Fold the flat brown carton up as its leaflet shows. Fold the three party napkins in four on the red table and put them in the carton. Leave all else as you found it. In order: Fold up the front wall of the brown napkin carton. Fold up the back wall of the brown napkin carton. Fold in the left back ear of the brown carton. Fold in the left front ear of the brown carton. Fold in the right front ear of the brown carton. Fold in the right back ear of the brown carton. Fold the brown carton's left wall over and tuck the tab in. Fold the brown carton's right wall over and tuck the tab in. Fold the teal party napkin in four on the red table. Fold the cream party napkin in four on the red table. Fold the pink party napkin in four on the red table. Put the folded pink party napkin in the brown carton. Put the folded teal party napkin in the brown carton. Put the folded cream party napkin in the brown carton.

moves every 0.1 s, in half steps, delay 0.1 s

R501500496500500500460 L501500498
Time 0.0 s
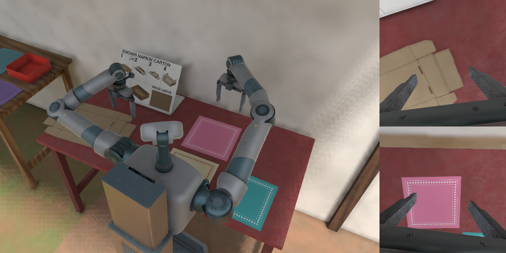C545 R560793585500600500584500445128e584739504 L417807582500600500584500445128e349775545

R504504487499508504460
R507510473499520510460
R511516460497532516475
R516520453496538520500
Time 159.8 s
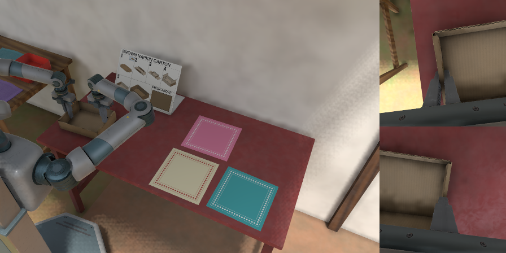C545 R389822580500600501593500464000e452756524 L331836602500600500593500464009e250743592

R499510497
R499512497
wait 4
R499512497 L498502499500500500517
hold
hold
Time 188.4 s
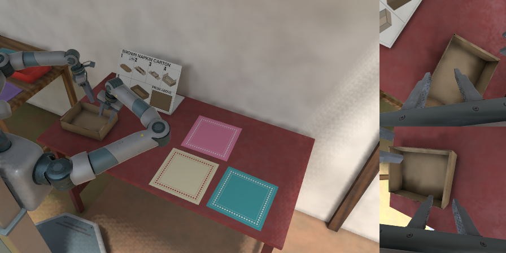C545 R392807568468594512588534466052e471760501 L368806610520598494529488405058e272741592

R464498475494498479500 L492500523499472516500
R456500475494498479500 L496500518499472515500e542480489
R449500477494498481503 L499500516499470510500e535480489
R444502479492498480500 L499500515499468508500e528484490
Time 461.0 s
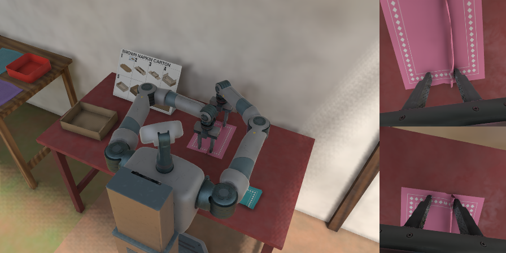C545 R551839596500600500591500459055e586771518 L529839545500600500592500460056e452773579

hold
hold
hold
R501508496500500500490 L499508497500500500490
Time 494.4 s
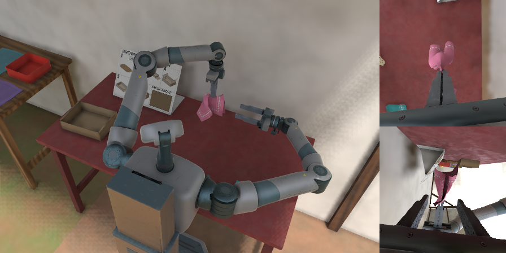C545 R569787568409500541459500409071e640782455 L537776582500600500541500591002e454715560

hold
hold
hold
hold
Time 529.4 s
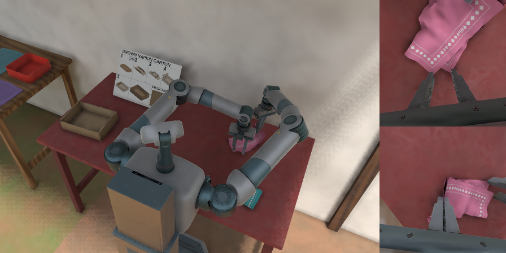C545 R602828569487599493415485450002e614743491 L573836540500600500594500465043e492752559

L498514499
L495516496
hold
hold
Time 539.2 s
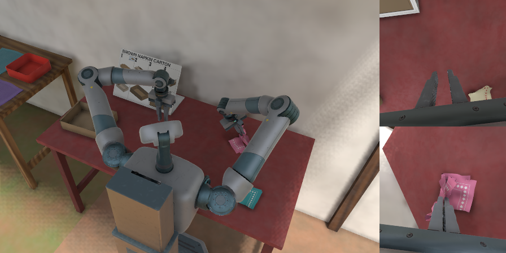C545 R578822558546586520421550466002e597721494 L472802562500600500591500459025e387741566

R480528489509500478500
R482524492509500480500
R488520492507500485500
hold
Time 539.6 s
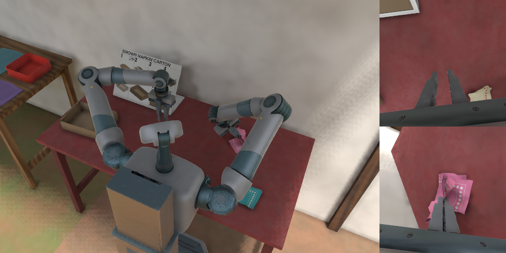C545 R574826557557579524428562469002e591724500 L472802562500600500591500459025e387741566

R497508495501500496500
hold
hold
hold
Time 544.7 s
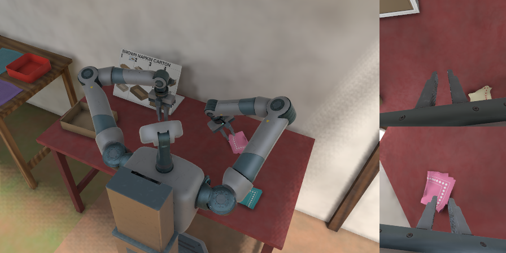C545 R562818550542589518418545464028e598724495 L472802562500600500591500459025e387741566

R512504515496500513518
R519504525491500520500
R525506533489500526510
R526506536488500530500e542534482
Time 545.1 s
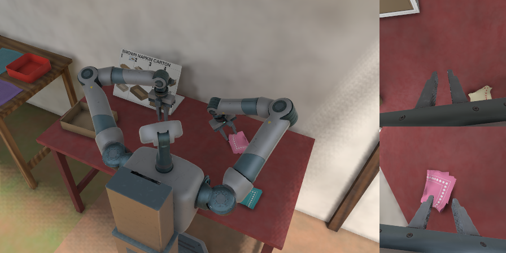C545 R564818553535592515415538463056e603727493 L472802562500600500591500459025e387741566

R528508537488500530506
R529512535488500530500
R527518534488500530506
R525526533490500530500
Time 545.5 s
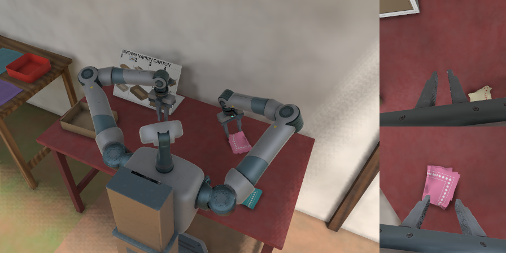C545 R568819559519598507410521461068e609734491 L472802562500600500591500459025e387741566

R525532532490500530500
R522530524491500527500
R517526518494500519500
R509522511496500511500
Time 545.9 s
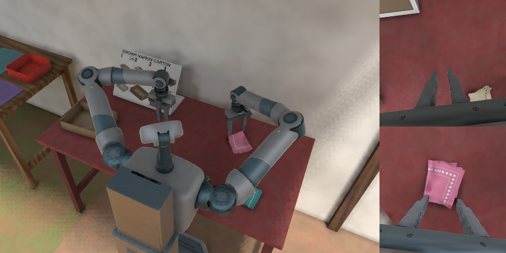C545 R572824564503600501408503460068e613743492 L472802562500600500591500459025e387741566

R504522506498500506503
R501524504
R499528504500500500500
R498532506
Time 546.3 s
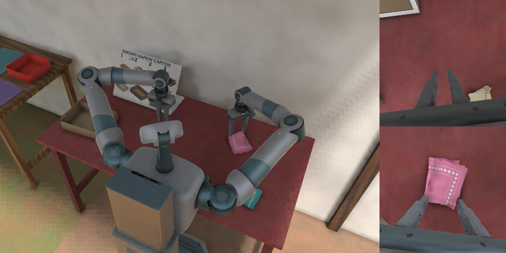C545 R572827566499600500408499460071e614746493 L472802562500600500591500459025e387741566

R497532508
R496532507
R496532505500500500497
R496532505500500500509
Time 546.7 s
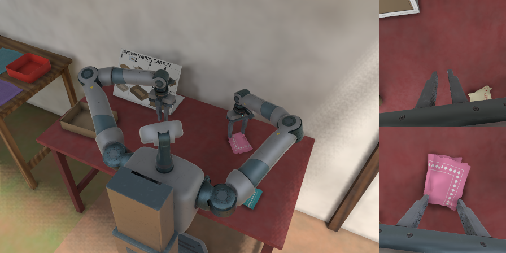C545 R572832567499600500408499460071e613749494 L472802562500600500591500459025e387741566

R496532505
R499526504
R499522502
hold
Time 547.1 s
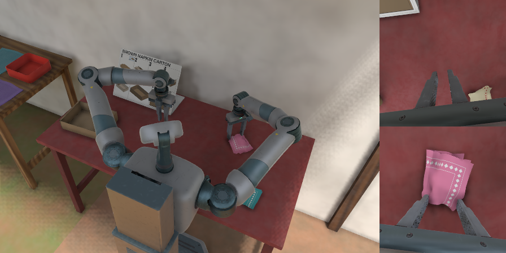C545 R571837568500600499408499460070e612751496 L472802562500600500591500459025e387741566

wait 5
R499500497
hold
hold
R499504497
R501510498
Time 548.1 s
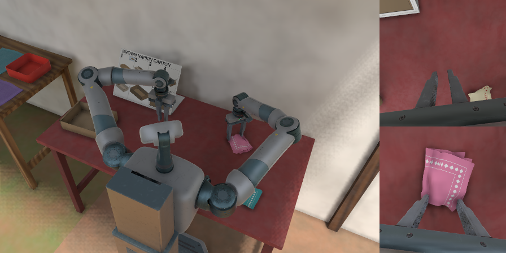C545 R571838568500600500408499460070e612752496 L472802562500600500591500459025e387741566

R501518498
R501522498
R501522498
R501520498500500500500
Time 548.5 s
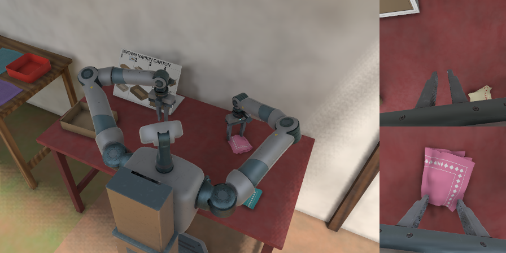C545 R571839568500600500408500460070e612752496 L471802562500600500591500459025e387741566

R501516498
R501514498
R501512498
hold
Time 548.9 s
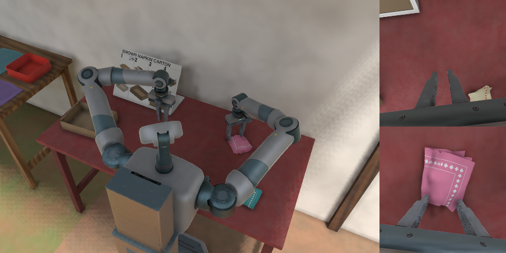C545 R571839568501600500408500461070e612752497 L472802562500600500591500459025e387741566

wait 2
R501500498
R501498498
R501488498
R501476496
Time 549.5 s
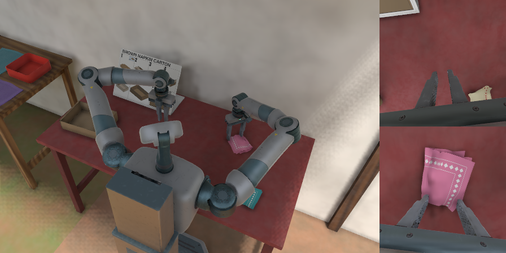C545 R571839569500600500408500460070e612752496 L472802562500600500591500459025e387741566

R502462494
R505454491
R509448484
R515442475499498502500
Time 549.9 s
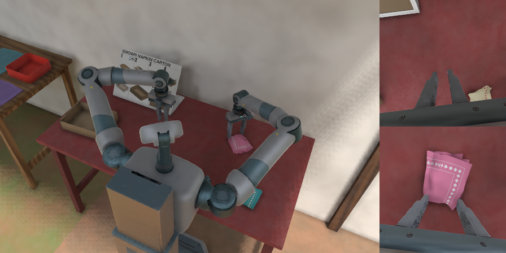C545 R572832568500600500408500460070e613749494 L472802562500600500591500459025e387741566

R520442466
R523448457
R526454447500500500500
R528462440
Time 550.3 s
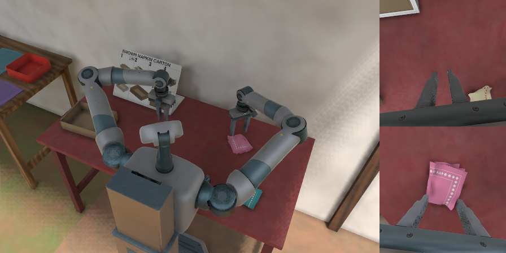C545 R575823562499600500408499460070e617744488 L472802562500600500591500459025e387741566

R526472441
R523482451
R515492467
hold
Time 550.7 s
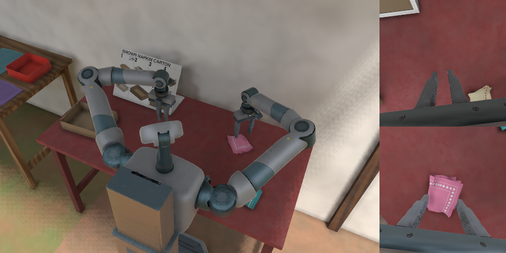C545 R579819554499600500408500460070e622742480 L472802562500600500591500459025e387741566

hold
hold
hold
R501502498500492500500
R500502500500484500500
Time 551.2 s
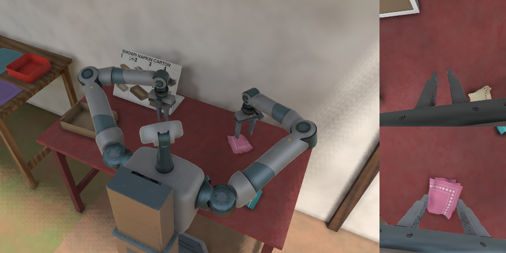C545 R579818553499600500409499459070e622742480 L472802562500600500591500459025e387741566

R502502501500476500500e496500505
R501504503500468500497
R503504503502464501500
R503506503502462501500
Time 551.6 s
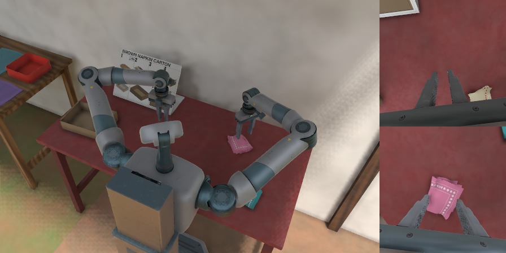C545 R580819554499600500416499445067e622742480 L472802562500600500591500459025e387741566

R505506504502462501500
R503508503500462500500
R503508503500462500500
R503510503500464500497
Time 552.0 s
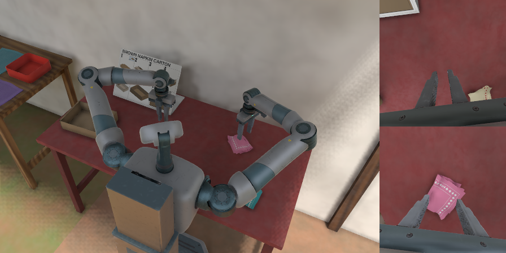C545 R580820555499600500430499428067e623744481 L472802562500600500591500459025e387741566

R504510501500464500500
R504510501500462500500
R503512503500462500500
R503512503500462500500
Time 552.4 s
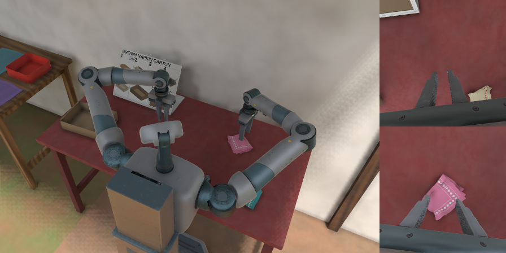C545 R581821555499600500447499415064e623746481 L472802562500600500591500459025e387741566

R503514503500462500500e497508508
R503514503502462501500e498506506
R503514503502462501500
R503516503503462499497
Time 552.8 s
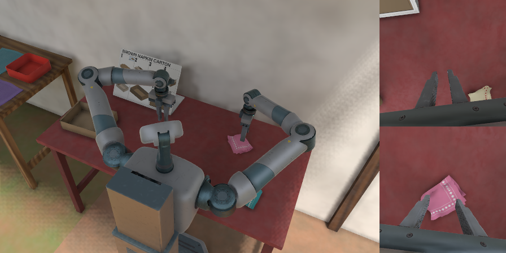C545 R581823556499600500466499406064e623748482 L472802562500600500591500459025e387741566

R503516503501462498500
R503516503500462500500
R503516503500464500500
R504516501500464500500
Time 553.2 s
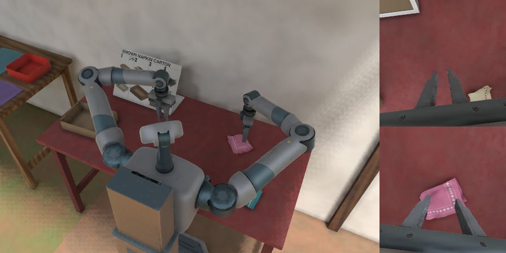C545 R582826557499600500487500401061e623750483 L472802562500600500591500459025e387741566

R504516501500464500500
R503516503500462500500
R503518503500462500500
R503518503502462501497
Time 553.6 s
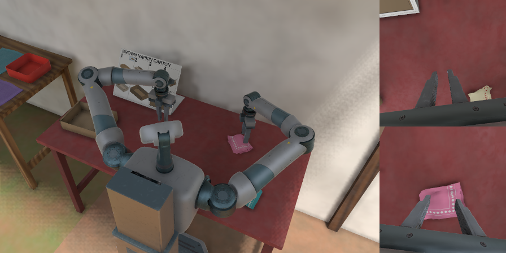C545 R582828558499600499508499400061e623753483 L472802562500600500591500459025e387741566

R505520504502462501500
R505522504502462501500
R503528503500462500500
R501534503500464500500
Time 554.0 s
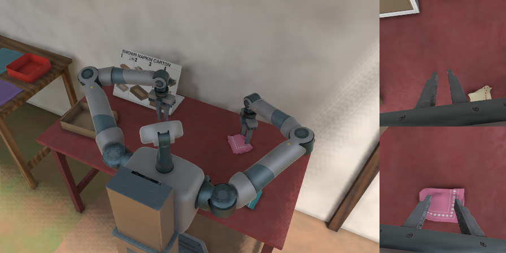C545 R583831559499600500527500404058e624755484 L472802562500600500591500459025e387741566

R502540501500474500500e497516508
R501542498
R501532498
hold
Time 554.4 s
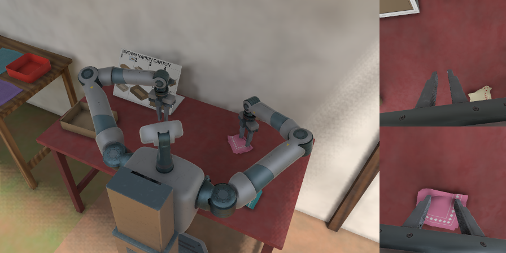C545 R583838559499600500540500408058e624758485 L472802562500600500591500459025e387741566

hold
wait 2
R501504498
R501506498
R501508498
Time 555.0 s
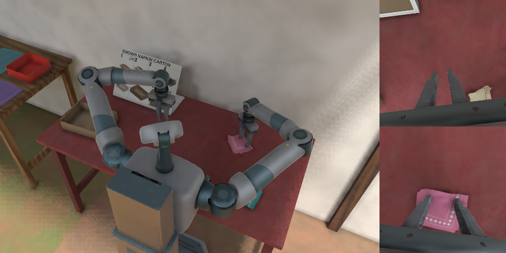C545 R583838559499600500540500408058e624759485 L472802562500600500591500459025e387741566

hold
R501508498
hold
R501506498
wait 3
R497506497501498498500
R491506495501494498500
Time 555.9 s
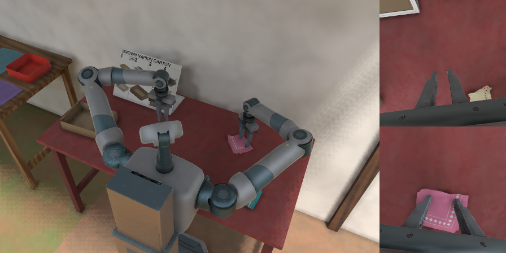C545 R583839559499600500540500409058e624759485 L472802562500600500591500459025e387741566

R483506494501486498500
R475506492500480500500
R469506492500476500500
R467506491500474500500
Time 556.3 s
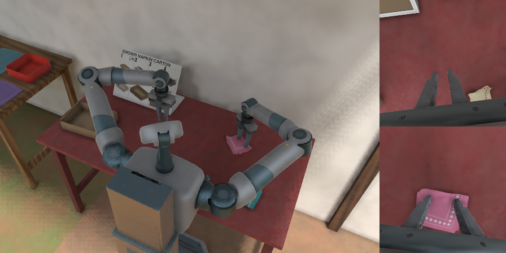C545 R580839558500600500548500412058e623759486 L472802562500600500591500459025e387741566

R465506491500474500500
R465506491500474500500
R463506490500472500500
R463506490500472500500
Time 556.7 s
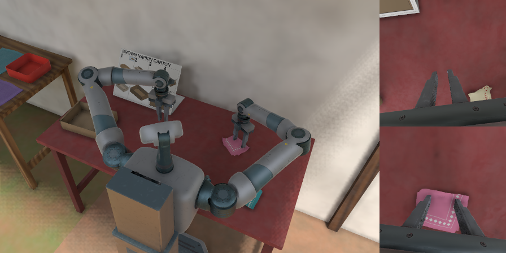C545 R575839557500600500560500420058e622759487 L472802562500600500591500459025e387741566

R463506490500472500500
R465506491500472500500
R465506491500472500500
R466506489500474500500
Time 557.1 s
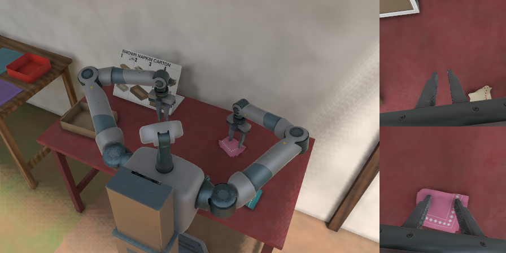C545 R570839556500600500572500431058e620759489 L472802562500600500591500459025e387741566

R464506488500474500500
R464508488500474500500
R465506491500472500500
R465506491500472500500
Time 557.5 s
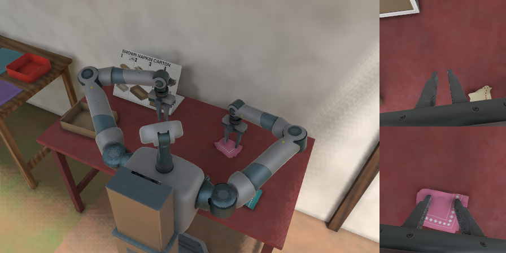C545 R564839555500600501581500442058e619759491 L472802562500600500591500459025e387741566

R465506491500472500500
R465506491500472500500
R465506491500472500500
R465506491500474500500
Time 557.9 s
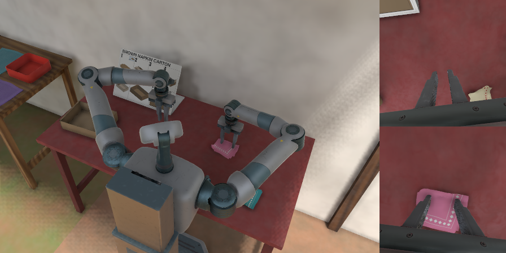C545 R559839554500600501589500455058e617759493 L472802562500600500591500459025e387741566

R468506489498476499500
R472506491498480499500
R480506491500484500500
hold
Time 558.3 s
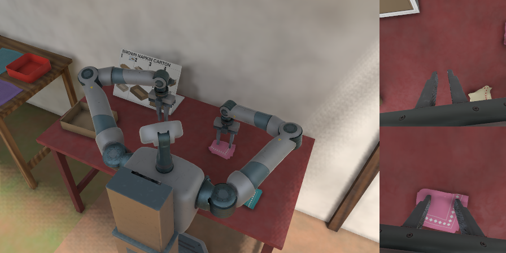C545 R554839553501600500594500466058e615759495 L472802562500600500591500459025e387741566

hold
hold
hold
B499500500
B493501498
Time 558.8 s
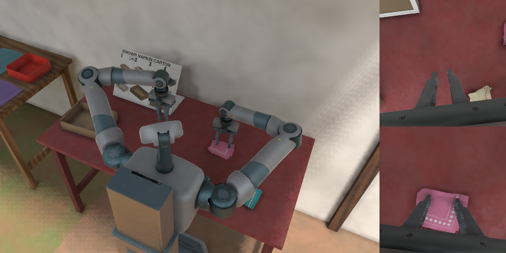C545 R554839553500600501595500467058e615759495 L472802562500600500591500459025e387741566

B483503496
R498506493 B472505493
B461506491
B452507489
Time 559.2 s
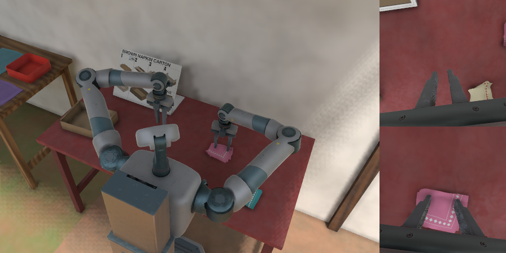C545 R550839543500600501594500466058e610759484 L468802553500600499591500458025e383741559

B444509487
B439510485
B435511484
B433511484
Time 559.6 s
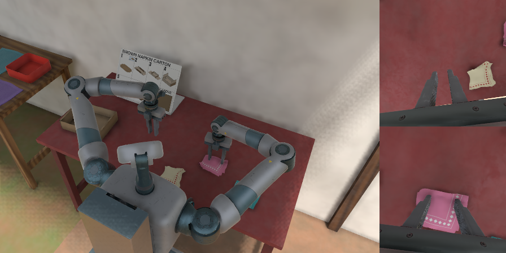C545 R540839519500600501592500462058e597759457 L458802532500600500589500454025e374741541

B433511484
B436511485
B440510486
B446509487
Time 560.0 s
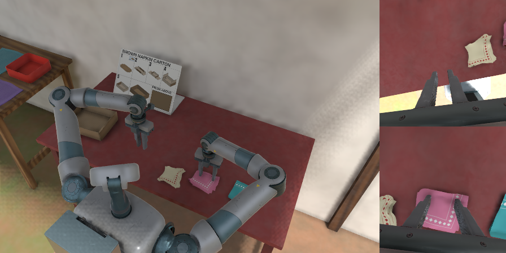C545 R527839493501600501591500458058e582760429 L446802510500600500587500450025e363741524

B454507489
B463506491
B473504494
B484503496
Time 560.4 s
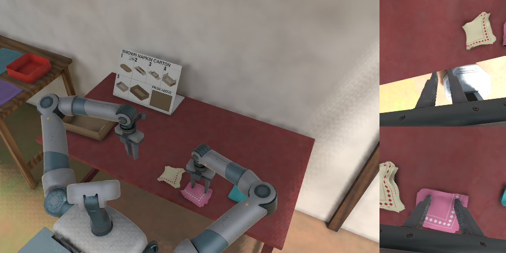C545 R519839478501600501589500455058e572760413 L439802498500600500585500448025e356741513

hold
hold
hold
hold
